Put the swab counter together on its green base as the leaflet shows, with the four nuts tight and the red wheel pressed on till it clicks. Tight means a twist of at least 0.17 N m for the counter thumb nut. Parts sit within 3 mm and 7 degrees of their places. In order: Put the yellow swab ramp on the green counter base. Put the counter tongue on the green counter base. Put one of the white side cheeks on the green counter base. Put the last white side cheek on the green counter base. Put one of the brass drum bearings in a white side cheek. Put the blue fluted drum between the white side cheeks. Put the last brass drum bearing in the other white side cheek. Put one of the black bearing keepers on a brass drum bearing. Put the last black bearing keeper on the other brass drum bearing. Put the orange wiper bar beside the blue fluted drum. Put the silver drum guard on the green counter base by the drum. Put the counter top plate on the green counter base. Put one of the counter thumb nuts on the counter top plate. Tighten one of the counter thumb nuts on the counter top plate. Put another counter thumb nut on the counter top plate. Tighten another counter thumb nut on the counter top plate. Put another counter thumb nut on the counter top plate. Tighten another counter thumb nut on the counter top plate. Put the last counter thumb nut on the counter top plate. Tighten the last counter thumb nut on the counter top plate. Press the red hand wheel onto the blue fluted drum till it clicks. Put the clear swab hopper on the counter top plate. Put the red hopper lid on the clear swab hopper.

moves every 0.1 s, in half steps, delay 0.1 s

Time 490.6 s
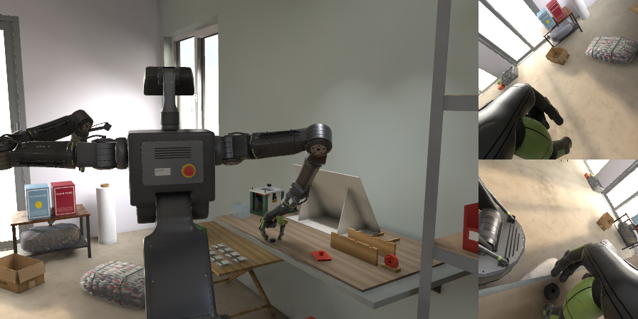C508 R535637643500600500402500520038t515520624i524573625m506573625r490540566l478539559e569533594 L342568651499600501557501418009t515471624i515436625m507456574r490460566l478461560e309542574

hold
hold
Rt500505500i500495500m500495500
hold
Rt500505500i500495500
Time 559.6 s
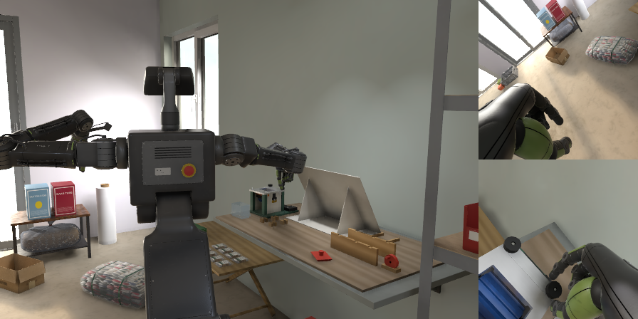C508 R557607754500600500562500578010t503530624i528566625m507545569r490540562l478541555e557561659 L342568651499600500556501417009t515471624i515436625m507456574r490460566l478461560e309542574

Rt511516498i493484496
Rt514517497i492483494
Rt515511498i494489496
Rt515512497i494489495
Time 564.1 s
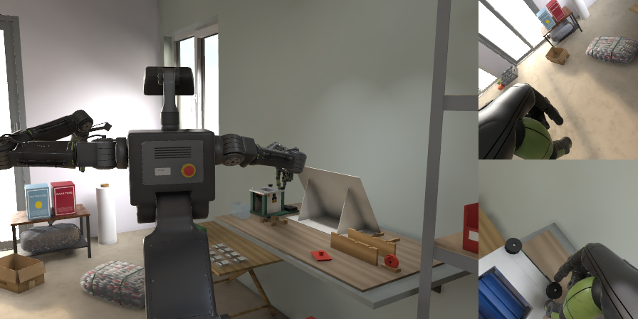C508 R557606754500600500562500578016t515525624i516568625m506543574r490540565l478540558e557561659 L342568651499600500557501418009t515471624i515436625m507456574r490460566l478461560e309542574

R498482499l500499501
R500486500
hold
R499498497l501500501
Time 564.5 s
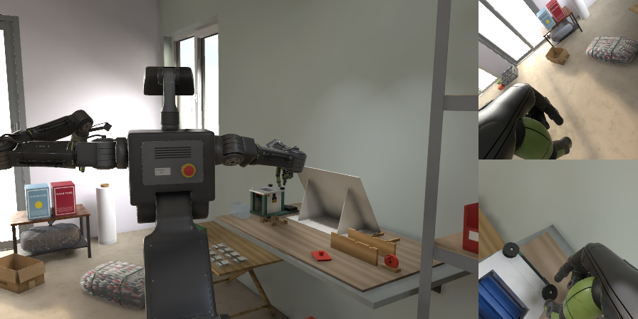C508 R557603754500600500562500578016t515525624i515569625m506543574r490540566l478539559e557560660 L342568651499600500557501418009t515471624i515436625m507456574r490460566l478461560e309542574

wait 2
Rt500496501i500505501m500500504
Rt500485503i500517502m499503521
Rt501476502i505526502m499525543
Rt501469498i508527499m500548545
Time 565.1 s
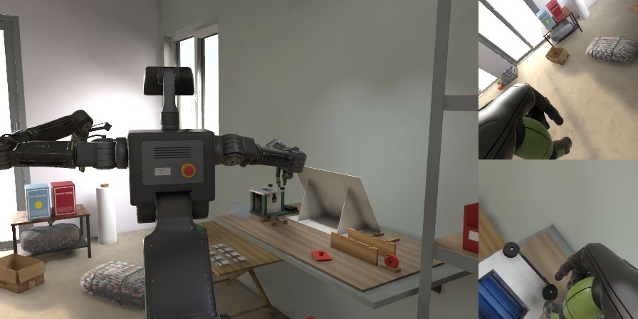C508 R557603754500600500562500578023t514521625i515575627m506543580r490540566l479539560e557560660 L342568651499600500557501418009t515471624i515436625m507456574r490460566l478461560e309542574

Rt501477497i507519497m501558529
Rt500485497i505511497
Ri502506498m501520500
Rm500507499
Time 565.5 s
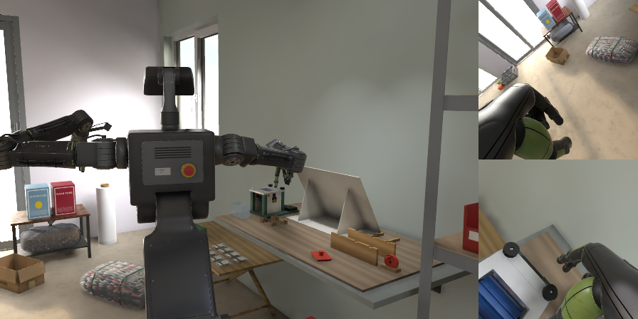C508 R557603754500600500562500578096t515490624i523603625m506599626r490540566l479539560e557560660 L342568651499600500557501418009t515471624i515436625m507456574r490460566l478461560e309542574

R501496498500498500500t500505501i500495500m500494500
R501494498500494500500t500511501i500488500m500487500
R499492497501490498500t500515501i500490500
R499494497501492498500t500513500i500494499m500488500
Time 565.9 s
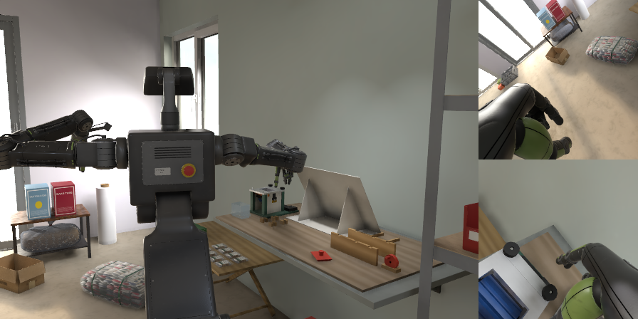C508 R557603754500600500560500580090t515493624i523598627m506599625r490540566l479539560e558560659 L342568651499600500557501418009t515471624i515436625m507456574r490460566l478461560e309542574

Rt500512500i500492499m500488500
Rt500513500i500489500m500488500
Rt500513500i500489500m500488500
Rt500511500i500488500m500488500
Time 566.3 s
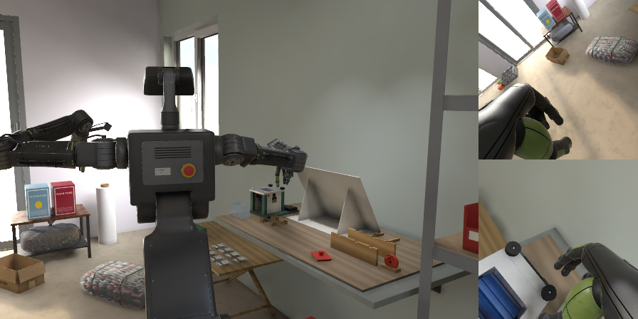C508 R557603754501600500558500582060t515509624i523586626m506583625r490540566l479539560e558560659 L342568651499600500557501418009t515471624i515436625m507456574r490460566l478461560e309542574

Rt500509500i500488500m500494500
Rt500502500i500495500m500495500
Rt500502500i500495500m500497500
Rm500499500
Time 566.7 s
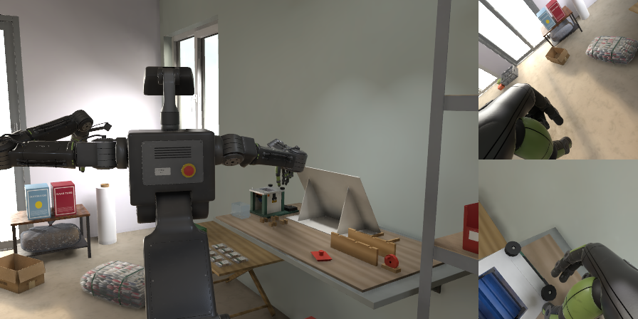C508 R557603754501600500558500582037t515521625i523572626m506573625r490540566l479539560e558560659 L342568651499600500557501418009t515471624i515436625m507456574r490460566l478461560e309542574

Rt501512497i500492498m500495498r500500498l500500498
Rt500505499i500497499m500498499r501500500l500500499
Rt501512498i500494499m500493499r500500498l500500498
Rt499495501i500504501m500502501r500500501l500500501
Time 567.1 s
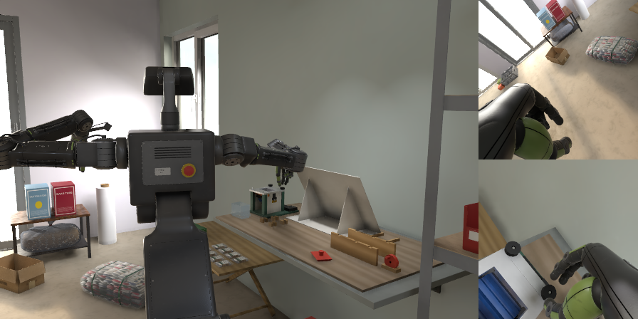C508 R557603754501600500558500582025t516528623i523567624m506568624r490540565l479539559e558560659 L342568651499600500557501418009t515471624i515436625m507456574r490460566l478461560e309542574

hold
hold
hold
R499502497
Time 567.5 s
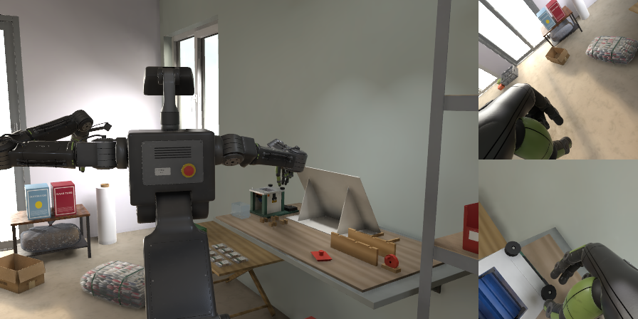C508 R557603754501600500558500582031t515524624i523570625m506570625r490540566l479539559e558560659 L342568651499600500557501418009t515471624i515436625m507456574r490460566l478461560e309542574

R499510497
R499514497
R501512498
R501506498
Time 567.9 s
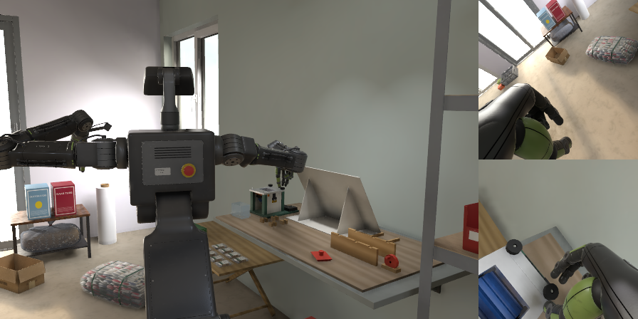C508 R557605754501600500558500582032t515523624i523570625m506570625r490540566l479539559e558560659 L342568651499600500557501418009t515471624i515436625m507456574r490460566l478461560e309542574

hold
hold
hold
R496502499501500503500
R496506499t500504500i500495500m500496500
